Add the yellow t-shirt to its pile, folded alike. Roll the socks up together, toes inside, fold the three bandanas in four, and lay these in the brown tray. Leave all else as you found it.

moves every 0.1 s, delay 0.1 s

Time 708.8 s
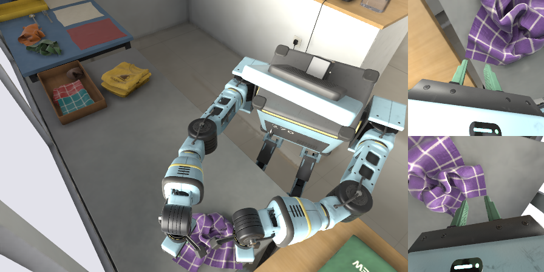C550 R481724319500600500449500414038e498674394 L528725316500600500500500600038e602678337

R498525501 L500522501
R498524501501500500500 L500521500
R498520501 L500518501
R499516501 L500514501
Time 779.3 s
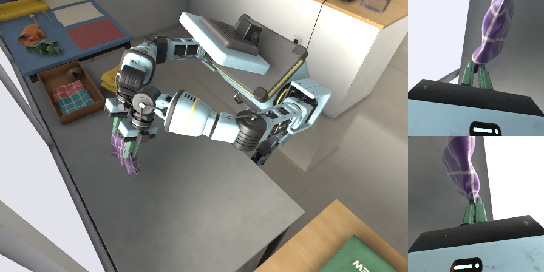C550 R418684406462588472429453447002e447654495 L437682380463589472571547553012e531654383

B499477500
B499476500
R500499500 B500474501
B500472501
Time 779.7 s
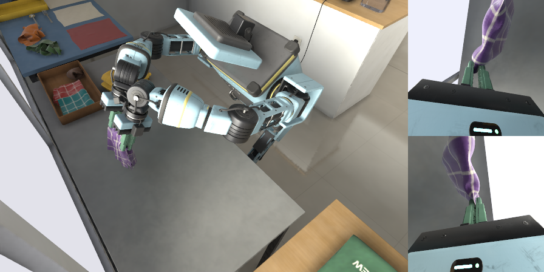C550 R413684414462588472429453447002e442654503 L431682388463589472571547553012e525654391

B500470501
B500469500
B500467501
B499466501
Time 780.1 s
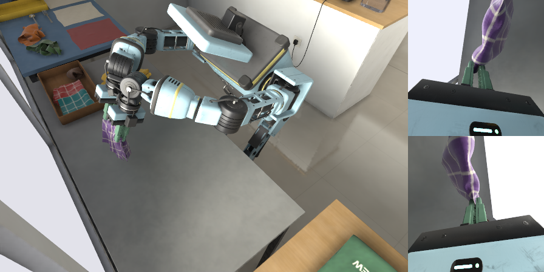C550 R405684423462588472429453447002e434654513 L424682398463589472571547553012e518654401

B499465501
B500464501
B500463501
B500462501
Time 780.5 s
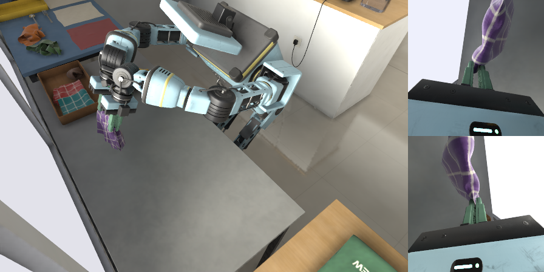C550 R397684435462588472429453447002e425654524 L415682410463588472570547554012e509654413

B499461501
B499460501
B500460500
B500460500
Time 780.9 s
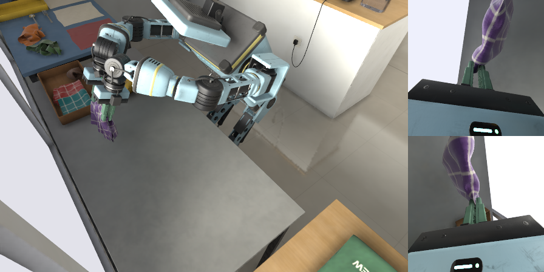C550 R387684448462588472430453447002e415654538 L406682423463589472570547554012e500654427

B500460501
B500459502
B499459501
B499460501
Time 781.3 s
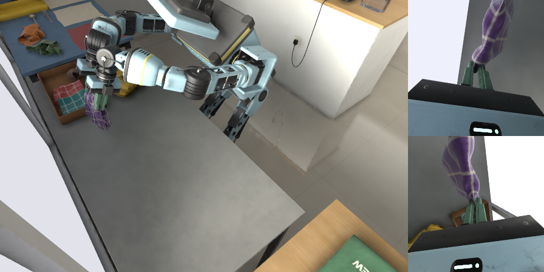C550 R377684462463588472430453446002e404654551 L395682437463589472570547554012e489654441

B500461501
B500461501
B500462501
B499463501
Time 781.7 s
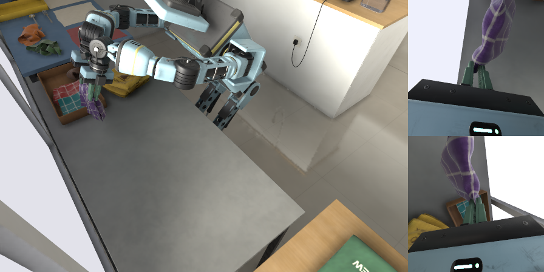C550 R366684475463588472430453446002e394654565 L385682451463589472570547554012e479654454

B499463500
B500464500
B500465501
B500467501
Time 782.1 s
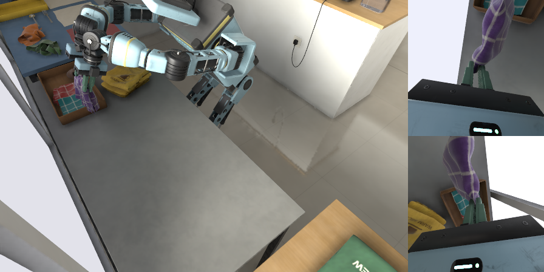C550 R357684488463588472430453446002e384654578 L376682463463588472570547554012e470654467

B500469501
B500470501
B499471501
L500500500500500499504 B499473500
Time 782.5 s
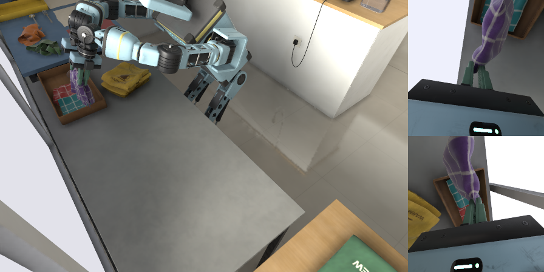C550 R349684499463588472430453446002e376654588 L368682474463588472570547554012e462654478

B500475500
L500500500500500500500 B500477501
B500479501
L500500499 B500481500
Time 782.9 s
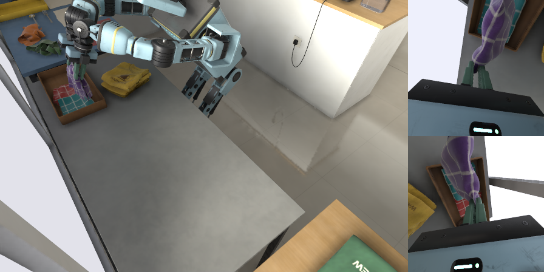C550 R342684507463588472430453446002e369654597 L361682483464589471570546555012e455653487

B500483500
B500486500
B500488501
B500490501
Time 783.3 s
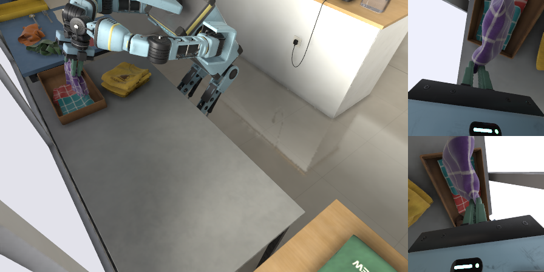C550 R338684513463588472430453446002e365654603 L356682489464589471570546555012e450653493

B500492500
B500494500
hold
hold
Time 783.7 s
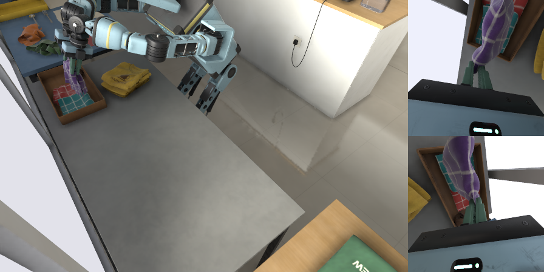C550 R335684516463588472430453446002e362654606 L354682491464589471570546555012e448653496

hold
hold
hold
hold
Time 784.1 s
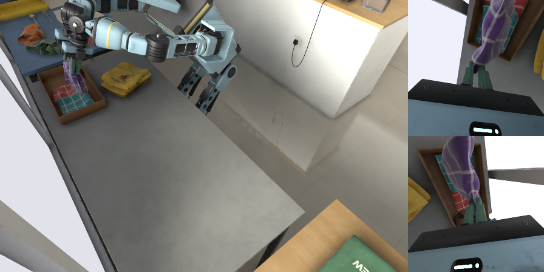C550 R336684516463588472430453446002e362654606 L355682491464589471570546555012e448653496

hold
hold
hold
hold
R498500498499500501500 L498500499499500501500
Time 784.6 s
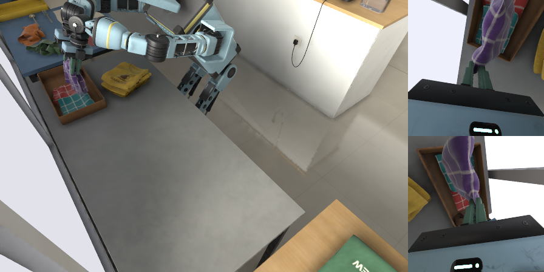C550 R336684516463588472430453446002e362654606 L355682491464589471570546555012e448653496

R495501496498500502500 L495501497498500502500
R490503493497500504500 L490503493497500504500
R485503490496500506500 L485504490496500506500
R480504487494499508500 L480505487494500508500
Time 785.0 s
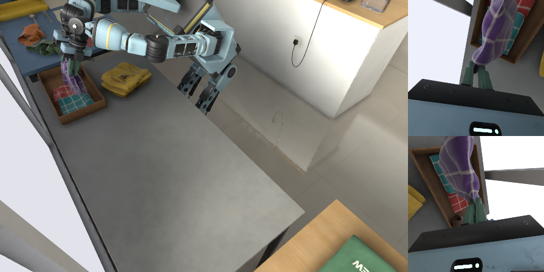C550 R332684514459586469432449447002e362655605 L351683489460586469568551553012e448654496

R477505484493499509500 L477505485493500509500
R475507483492500510500 L475506484492500510500
R475506482492500511500 L475507483491500511500
R475506482491500511500 L475507482491500512500
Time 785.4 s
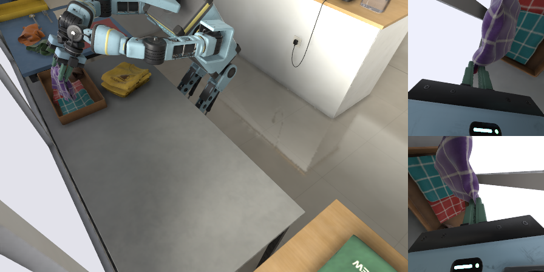C550 R322687507448576460440435453002e362659604 L341685482449576460560565547012e445658498

R474506482491500511500e501510494 L474507483492501511500
R472507480491499511500e504509492 L472506481491501511500
R471506479491499512500e506512488 L471506480491500512500
R472506479491500512500 L472508480491500513500
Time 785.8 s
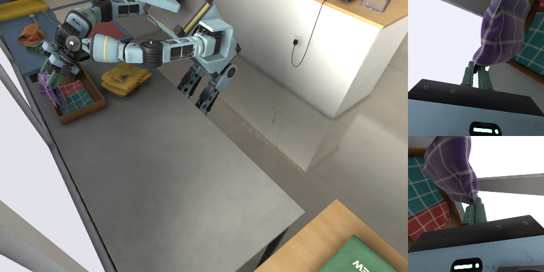C550 R311690498437560451453420462002e363663601 L330688474437561451548579537012e442663500

R473505480490500512500 L473506481490500513500
R478509485490500512500 L479509484491500512500
R485511490492500511500 L485510490492500510500
R492513494495500507500 L492513495495500507500
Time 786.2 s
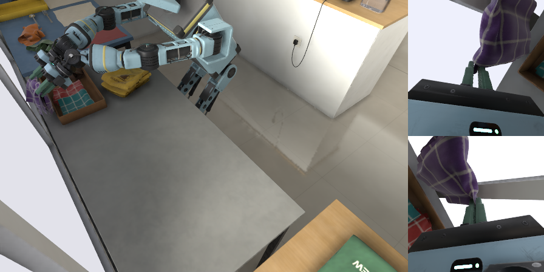C550 R300694491428541444467409474002e367671594 L320692467428542444533591526012e436671506

R497515497497500503500 L497515498497500504500
R499513499 L499513499
R500508500 L500509499e498501501
R500504500 L500504500
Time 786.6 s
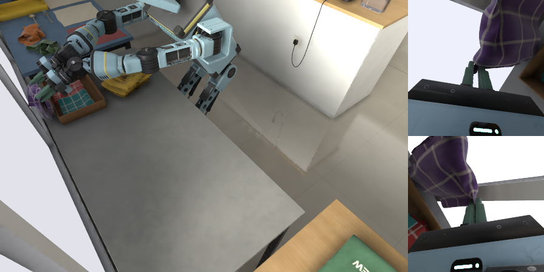C550 R299699490426536443472407478002e367676593 L318698466426536443528593522012e435676507

hold
hold
hold
hold
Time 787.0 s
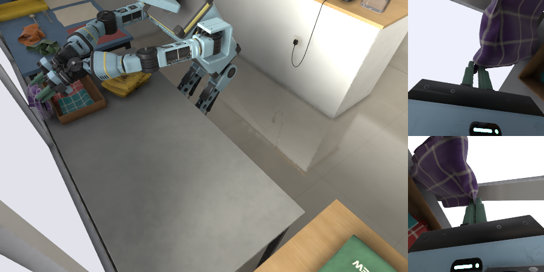C550 R299700490426536443472407478002e368676593 L318698466426536443528593522012e435676507

hold
hold
hold
hold
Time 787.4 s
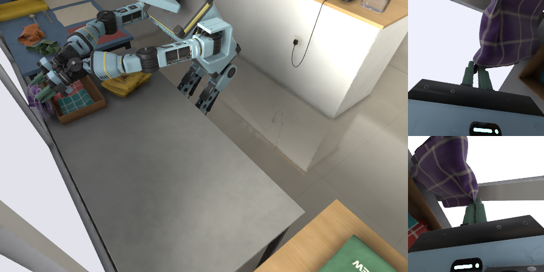C550 R299700490427536443471407478002e368676593 L318698466426536443528593522012e435676507

hold
hold
hold
hold
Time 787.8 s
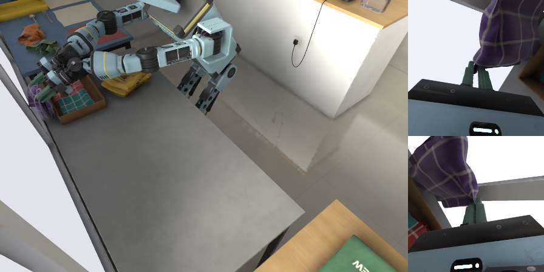C550 R299700490427536443471407478002e368676593 L318698466426536443528593522012e435676507

hold
hold
hold
hold
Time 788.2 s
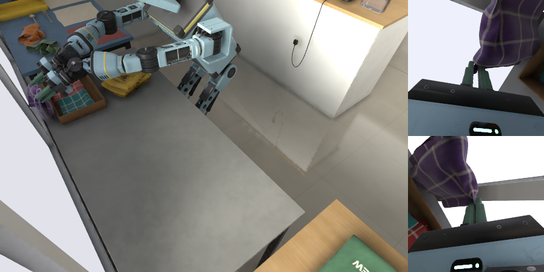C550 R299700490427536443471407478002e368676593 L318698466426536443528593522012e435676507

hold
R500502501 L500502500
R501505501 L501505501501500499500
R501510502501500498500 L502510501502500498500
R502513503502500497500 L503513502502499497500
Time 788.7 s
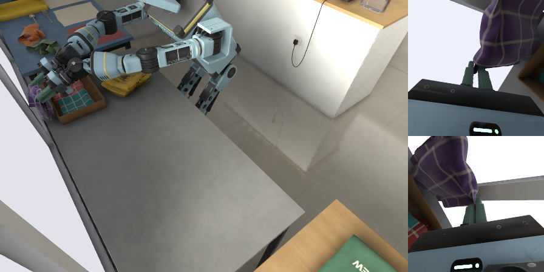C550 R299701490427536443471407478002e367676593 L318699466426537443529593523012e435676507

R504516504503500496500 L505516504503499496500
R507518505504500495500 L506518506504500495500
R509518507505500494500 L509518506505500493500
R512517509506500492500 L512517509506500492500
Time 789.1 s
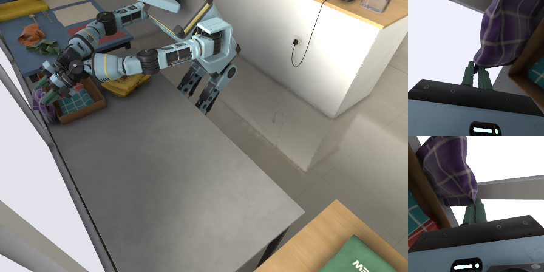C550 R301707492429543444466410474002e366678595 L320706467429543444534590527012e436678506

R514515512506500492500 L515515511506500492500
R516514513507500492500e492496509 L516514512506500491500
R517514513507500491500e494493509 L517514513507500491500
R518513513507500491500e494496509 L518513514507500491500
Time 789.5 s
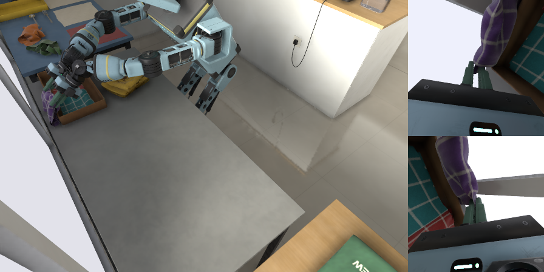C550 R307714497434556449456417466002e363678599 L326713472435556449544583534012e439677501

R517512514507500491500e494498508 L518512514507500491500
R517513514507500491500e495499507 L517513513507500491500
R517510513507500491500 L517510513508500491500
R518511513508500490500 L518511514508500490500
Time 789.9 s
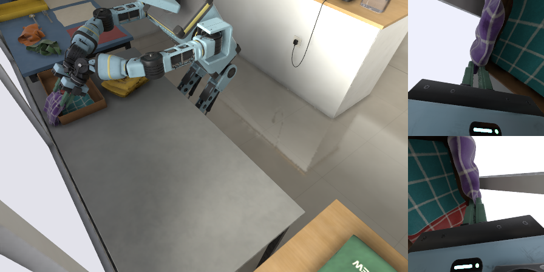C550 R315719502443569455446427458002e360676602 L334718478443569455554572543012e442676498

R518510513508500490500 L517510514507500490500e502496498
R517508513507500491500 L517510513507500491500
R514506512506500492500 L515508511506500492500
R511505509505500494500 L512507508505500493500
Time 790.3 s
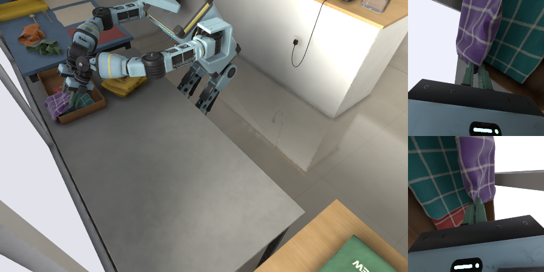C550 R322724508453580463437441450002e359676604 L341722484454581463563559550012e443675496

R508504506503500496500 L507504506503500496500
R505502503502501497500 L504503504502500498500
hold
R501500500 L501500500
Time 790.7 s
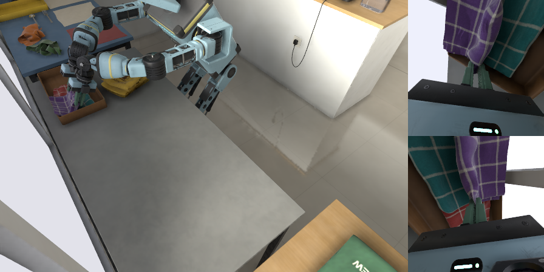C550 R326725511459585468433448448002e358676605 L345725487459585468567552553012e444676495

hold
hold
hold
hold
R501500501 L501501501500500499500
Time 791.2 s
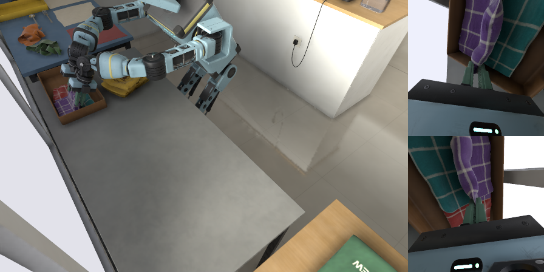C550 R326725511459586469432448448002e359676605 L345725487459586468567552553012e444676495

R503501502501499499500 L503502502501500498500
R505503504502499497500 L505505504502501497500
R507505506503500495500 L507507505503501496500
R509506508504500495500 L509509507504500495500
